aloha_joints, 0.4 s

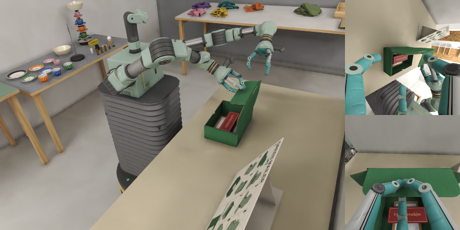R joints 126 5 -121 105 -148 81 31, 618 17 244, 87 0 -49, -25 -86 -44, 4, tips 0 -7 146, 6 2 145, -14 8 148. L joints 99 34 -79 36 -87 114 -80, 651 242 251, 10 -76 -64, 58 -48 66, 102, tips 0 59 147, 51 -30 146, -51 -29 146. Torso joints 239. Base. Camera 900 -1060 878, -44 69 -58, 87 49 -8
[1.723, 0.595, -1.379, 0.629, -1.520, 1.989, -1.393, 0.72, 0.000, 0.059, 0.147, 0.051, -0.030, 0.146, -0.051, -0.029, 0.146, 2.206, 0.090, -2.107, 1.841, -2.584, 1.416, 0.548, 0.03, 0.000, -0.007, 0.146, 0.006, 0.002, 0.145, -0.014, 0.008, 0.148, 0.239, 0.000, 0.000, 0.000]

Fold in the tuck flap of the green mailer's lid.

[1.724, 0.592, -1.381, 0.621, -1.521, 1.993, -1.399, 0.72, 0.000, 0.059, 0.147, 0.052, -0.030, 0.146, -0.051, -0.030, 0.146, 2.214, 0.089, -2.095, 1.824, -2.529, 1.408, 0.508, 0.00, 0.000, -0.002, 0.142, -0.002, -0.001, 0.139, -0.001, 0.000, 0.139, 0.238, 0.000, 0.000, 0.000]
